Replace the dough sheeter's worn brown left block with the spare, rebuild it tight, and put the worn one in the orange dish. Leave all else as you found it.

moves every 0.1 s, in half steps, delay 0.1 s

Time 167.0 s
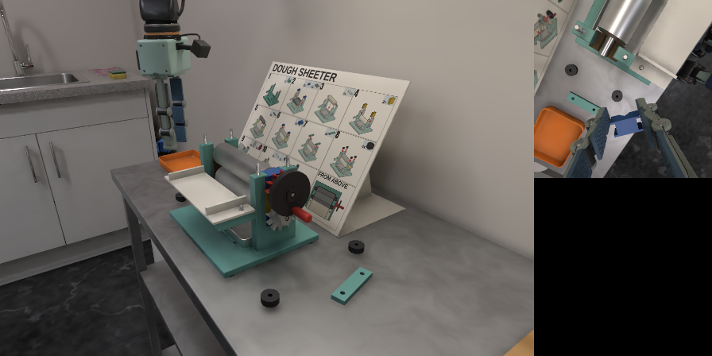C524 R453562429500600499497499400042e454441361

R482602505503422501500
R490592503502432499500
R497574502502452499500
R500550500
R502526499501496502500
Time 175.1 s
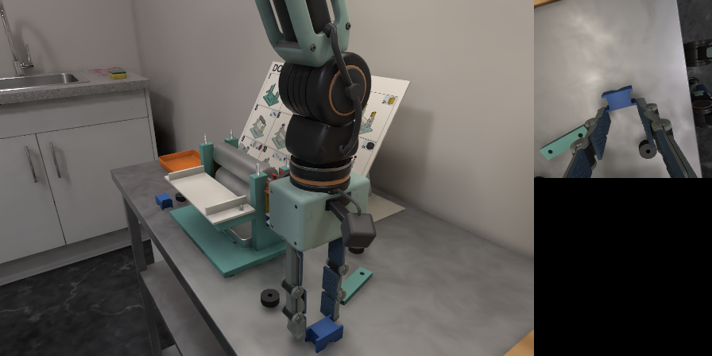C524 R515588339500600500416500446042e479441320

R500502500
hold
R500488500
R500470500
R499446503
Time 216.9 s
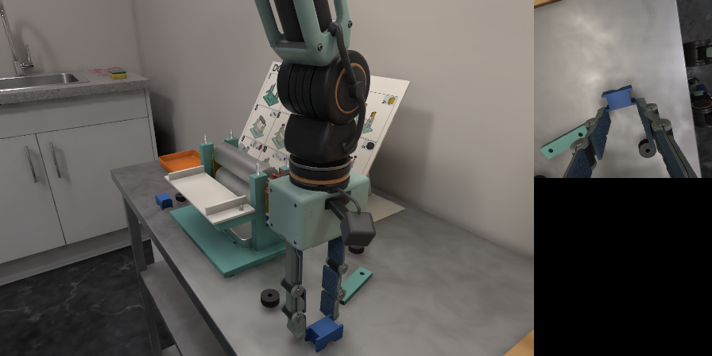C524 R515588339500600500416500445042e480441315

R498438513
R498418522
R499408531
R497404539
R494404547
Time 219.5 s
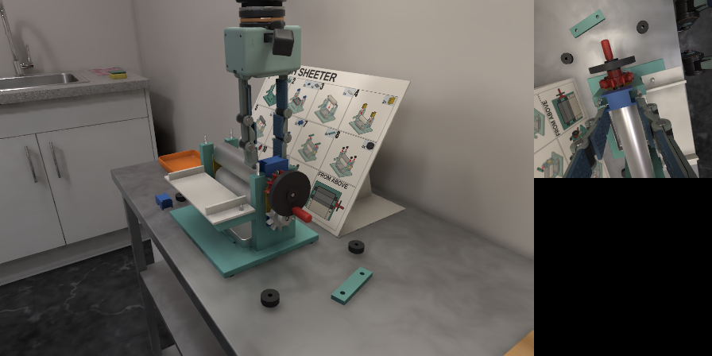C524 R501552388501600500416501445042e461429329

R502518499
R500514500
R500510500
R500506500
hold
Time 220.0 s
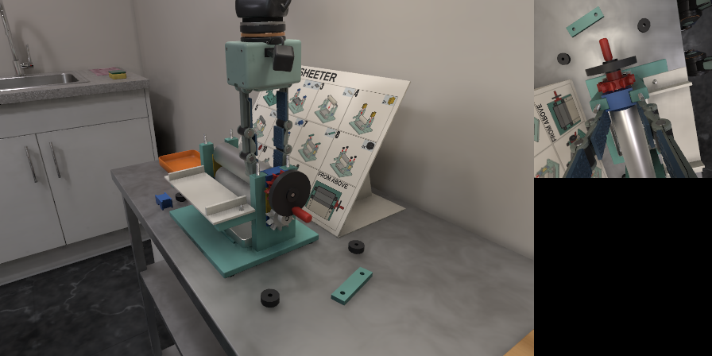C524 R501556388501600500416501446042e464431331

hold
R500502500500500500515
hold
hold
hold
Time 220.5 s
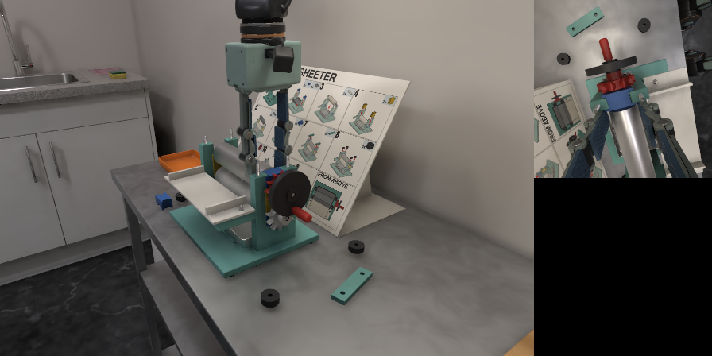C524 R501557388501600500416501446050e464431331

hold
R498484501
R498466501
R498450501
R497444502
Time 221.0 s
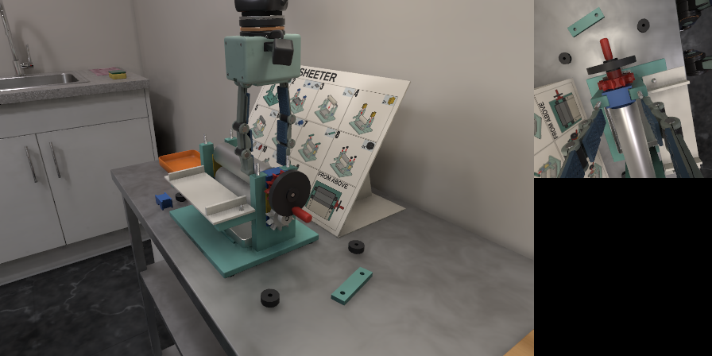C524 R501552388501600500416501446057e460429329

R479448516498490501500
R459460532498474501500
R440474548498460501500
R425486558501452502500
R419498564501448502500
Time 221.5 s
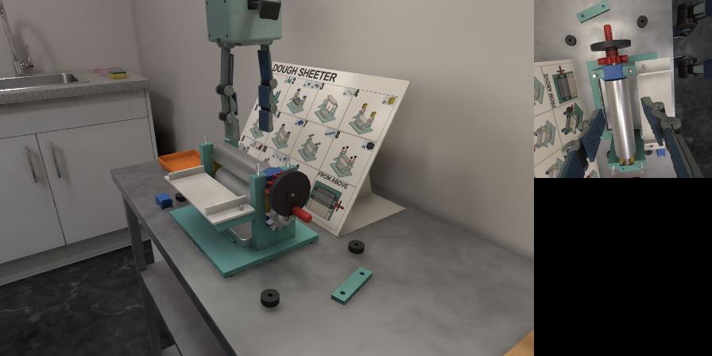C524 R492541395501600500427500431057e455426329

R419506564498446501500
R421514563500444500500
R421522563501444502500
R423532559501446502500
R423544559501446502500
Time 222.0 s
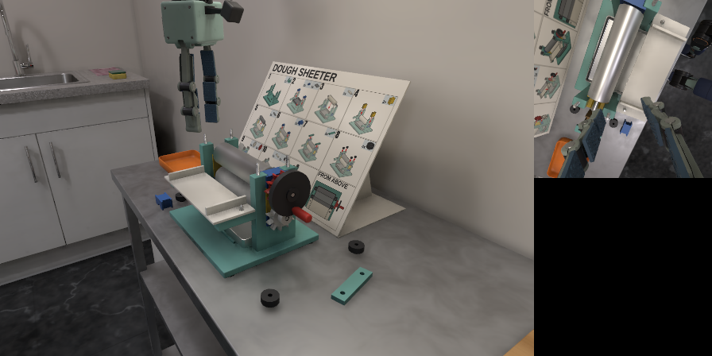C524 R471543413500600499471499404057e457430339

R434556553501448502500
R441568547501446502500
R453580538503446501500
R461590529503446501500
R474590519503450501500
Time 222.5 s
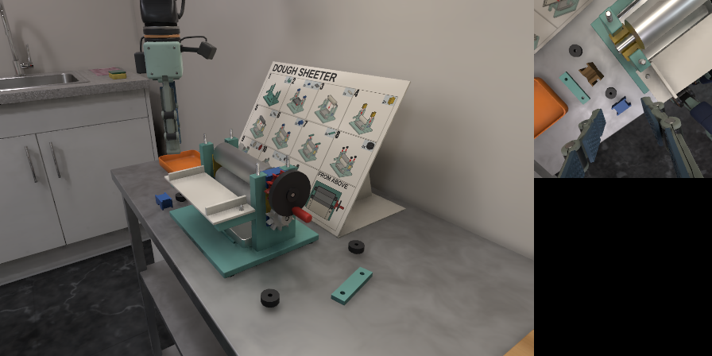C524 R454560427500600498523499403057e462442356

R486586512503456501500
R494570506503468501500
R498548501502486499500
R500524500
R500508500500500500500
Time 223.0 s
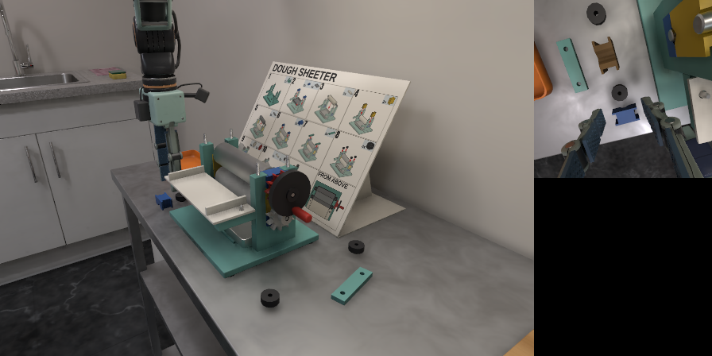C524 R450582430500600499555499416057e466455367

R500500500
hold
R500500500500500500497
R500510500
R500524500
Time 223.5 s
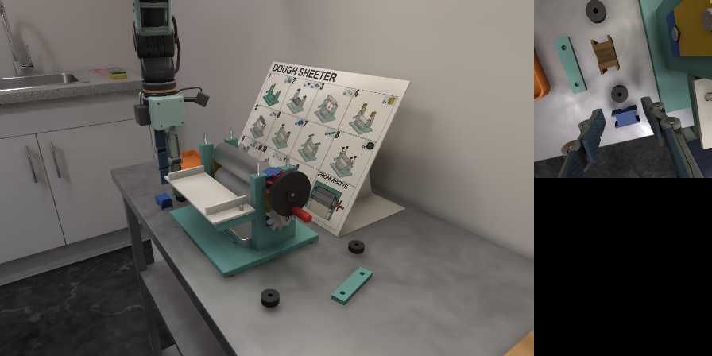C524 R450582431500600499555499416055e466455367

R500530500
R500526500e508518507
R499516498
hold
hold
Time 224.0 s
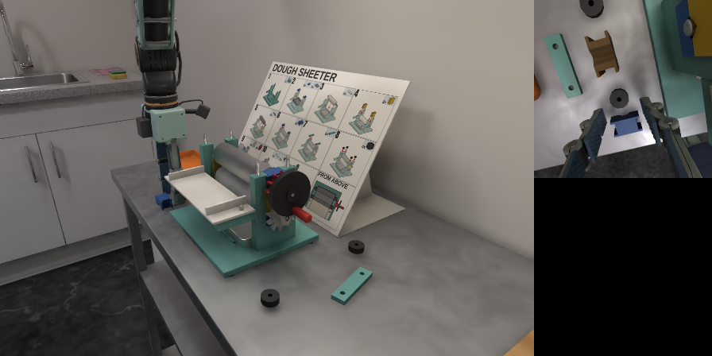C524 R450588430500600499555499416054e468459369

hold
R503500501500500500486
hold
R500500500
hold
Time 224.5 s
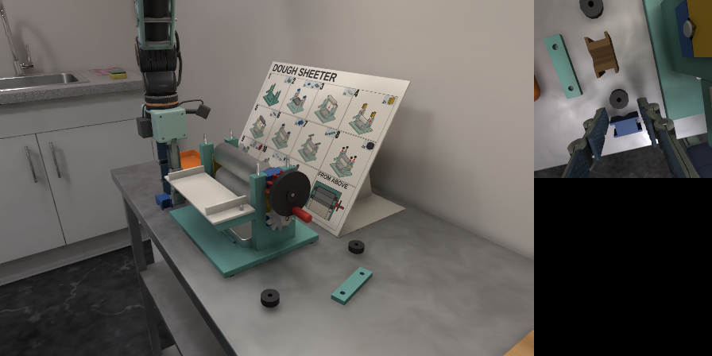C524 R450588430500600499555499416042e468459369

hold
R500486500
R502468499500502500500
R508444498500520500500
R514424497500542500500
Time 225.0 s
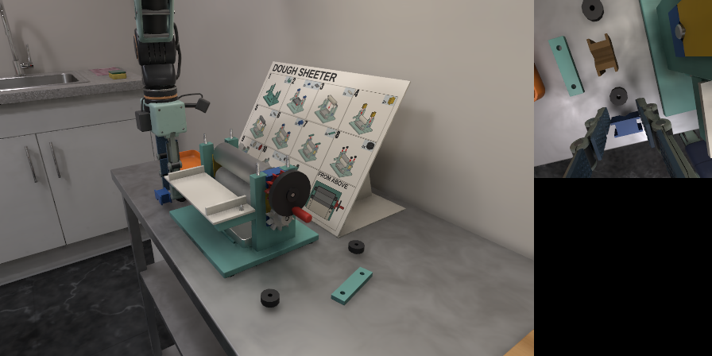C524 R450583430500600499553499415042e467457367

R519412494500562500500
R524406489500576500500
R529408486498578501500
R535412485498580501500
R548420484497580499500
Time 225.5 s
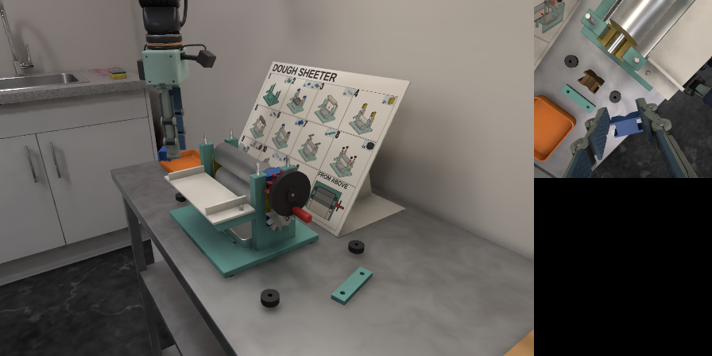C524 R457559427499600500490500400042e461441356

R561430482497578499500
R572446478500578500500
R577464477500572500500
R569490480500562500500
R549518486498544501500
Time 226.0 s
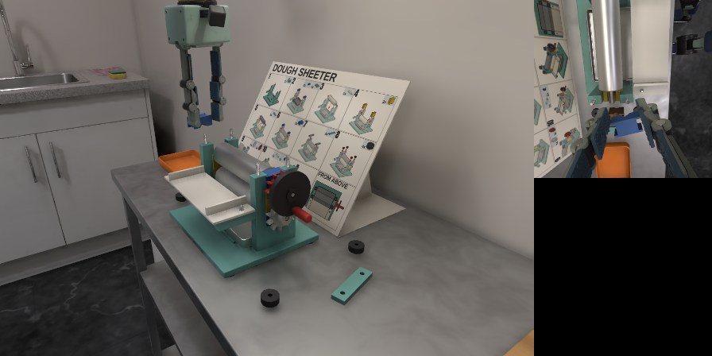C524 R476544421500600501423500437042e456432346

R530530492497526499500
R515532498
R504522500
hold
hold
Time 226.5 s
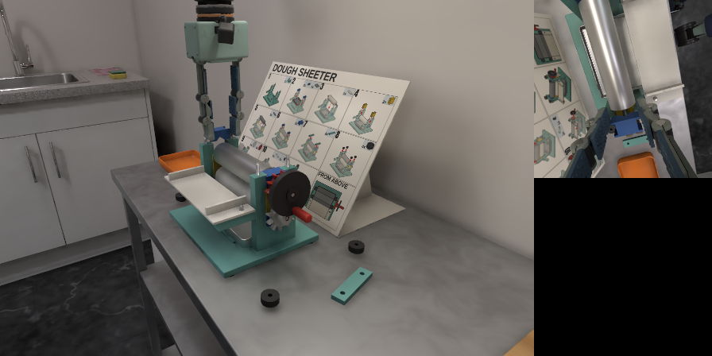C524 R480550419500600499416499446042e459435348

hold
R502502499502498499500
R503506496
R501510497
R500514500
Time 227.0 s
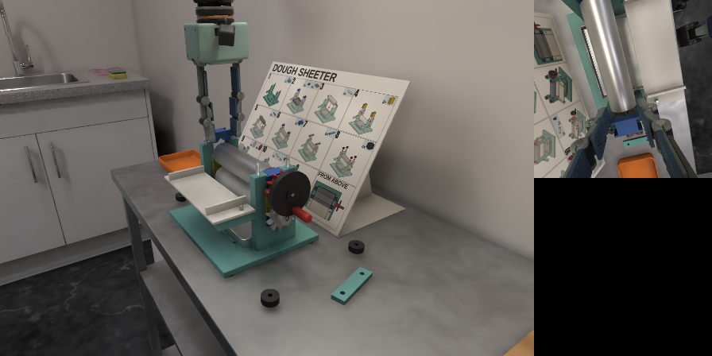C524 R481551419500600500416500445042e459435347

R500518500
R500518500
R500518500
R500514500
R500510500
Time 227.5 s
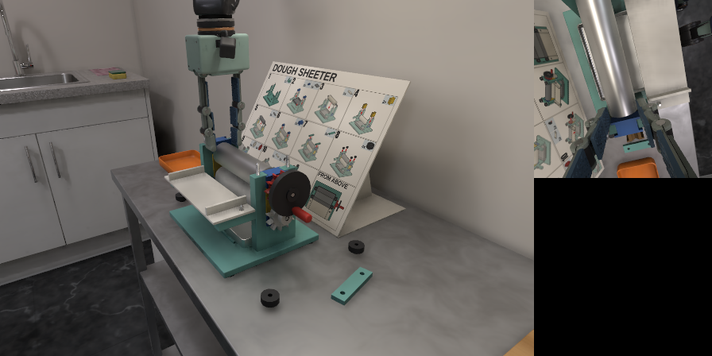C524 R481555419500600500416500445042e460436349

R500506500
hold
R500504500
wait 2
R500504500500500500540
R500504500500500500540
R500504500500500500540
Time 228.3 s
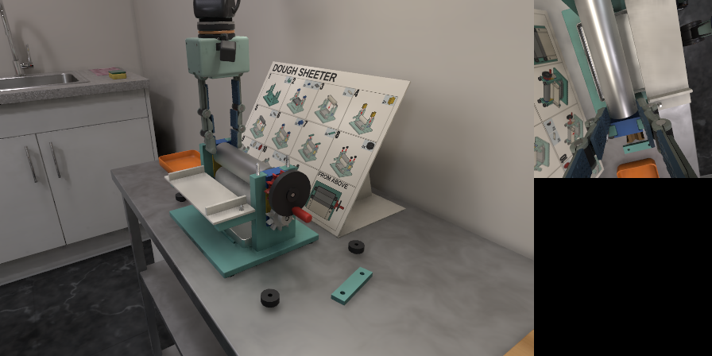C524 R481557419500600500416500445050e461437349

R500500500500500500540
R500498500500500500536
hold
R502500499
hold
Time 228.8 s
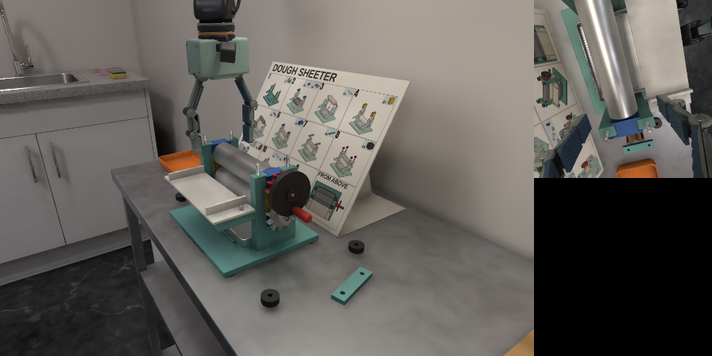C524 R481557419500600500416500445098e461437349

R500490500
R500472500
R500460500
R498456501
R492460509
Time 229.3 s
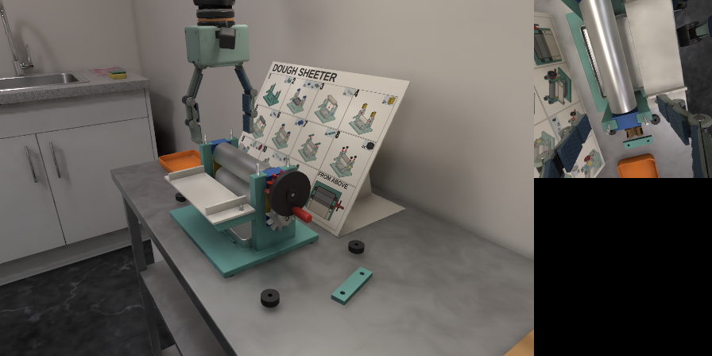C524 R481549419500600500416500445098e458434347

R481474524
R470494544
R459516562
R452536570
R451552569
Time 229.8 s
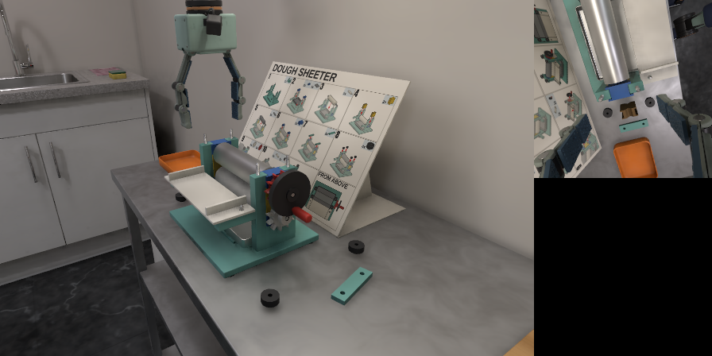C524 R473548430500600500416500445098e457437352

R456562564
R458572560
R461580554
R466584549
R472582541
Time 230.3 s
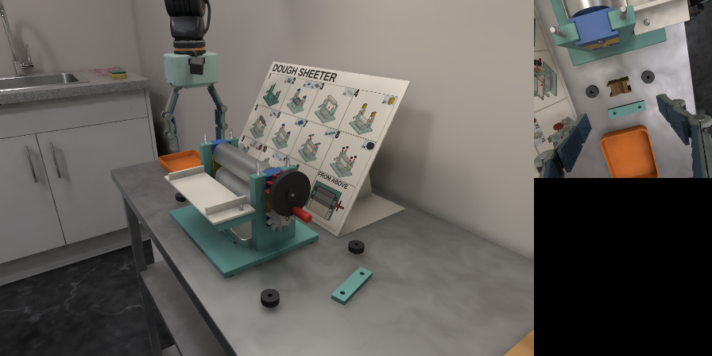C524 R462567447500600499416499445098e456451371

R477580533
R485568522
R491550512
R496530505
hold
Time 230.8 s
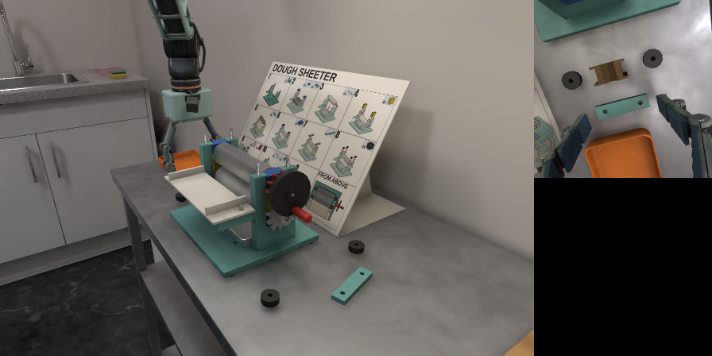C524 R458585454500600500416500445098e455465382

hold
R502500499
hold
hold
R500510500
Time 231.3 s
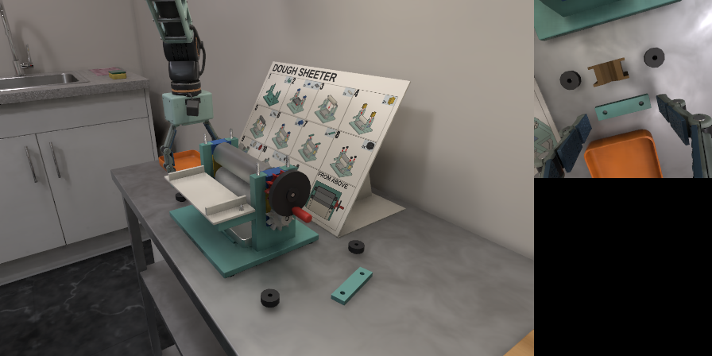C524 R458586454500600500416500445098e455466382

R500520500
R500524500500502500500
R500520500
hold
R500504500
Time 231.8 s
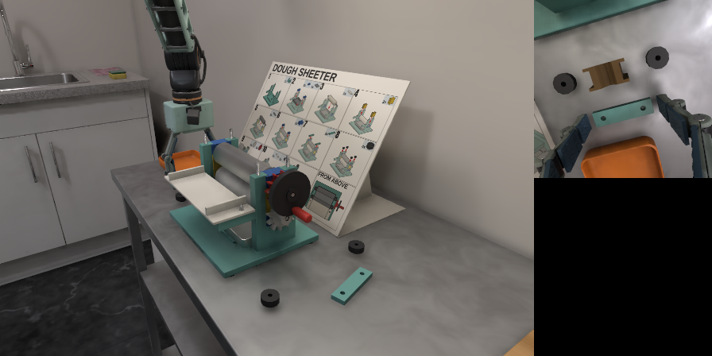C524 R458591454500600500416500446098e455468383

hold
hold
R498498501500500500460
R498498501500500500460
R500500500500500500460
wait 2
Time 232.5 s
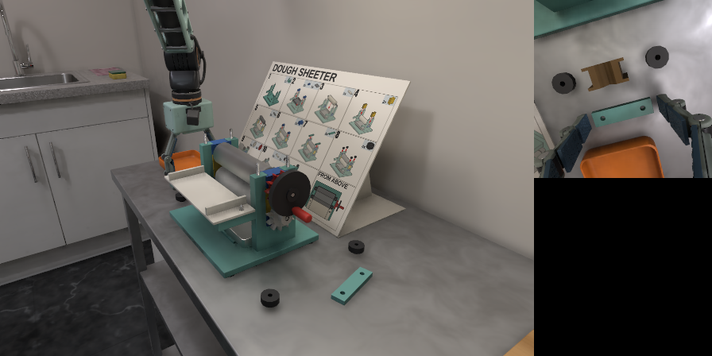C524 R458591454500600500416500446098e455468384

R500500500500500500460
R500500500500500500460
R500500500500500500490
R500500500500500500490
R500500500500500500490
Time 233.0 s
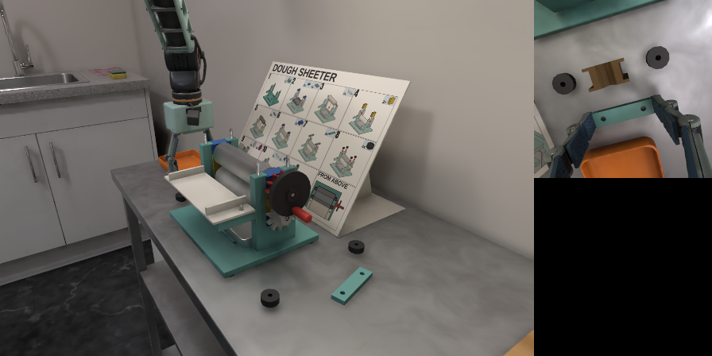C524 R458591454500600500416500446084e455468384

R500496500
R500480500
R503460496e507476484
R510434485
R519414476
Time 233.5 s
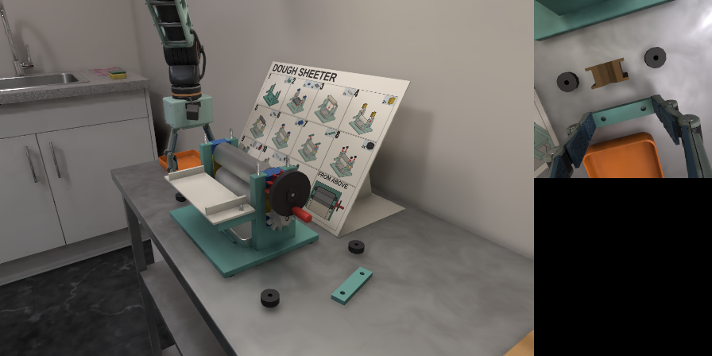C524 R458587454500600500416500446084e455466382

R524406466
R528406459
R532408455
R536414450
R541420442
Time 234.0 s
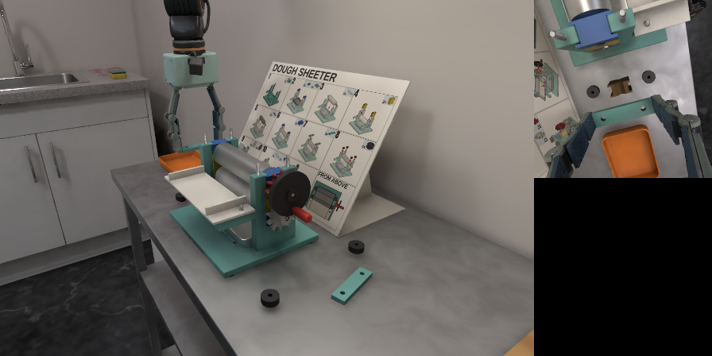C524 R465562444500600501416501446084e457448368

R543428437
R543446434
R542470440
R531498457
R520514475
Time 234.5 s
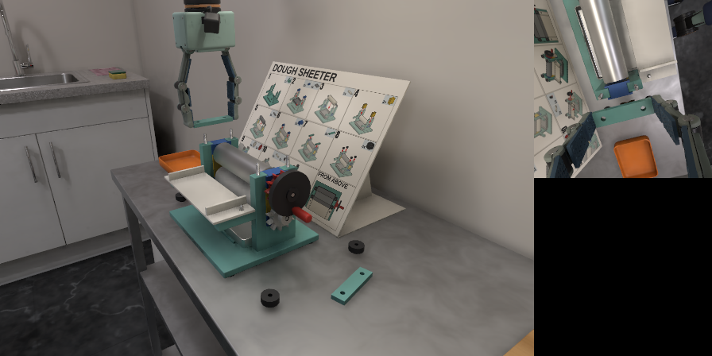C524 R476545425500600501416500446084e457435349

R508514491497500499500
hold
hold
R500502500
R500506500
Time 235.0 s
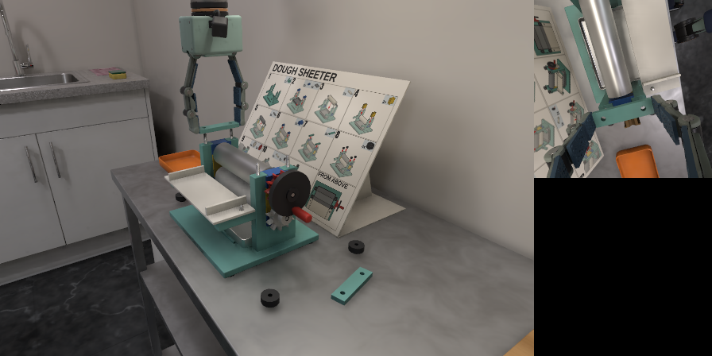C524 R478548423500600500416500446084e458435350

R500508500
R500510500
R500512500
R500514500
R500514500
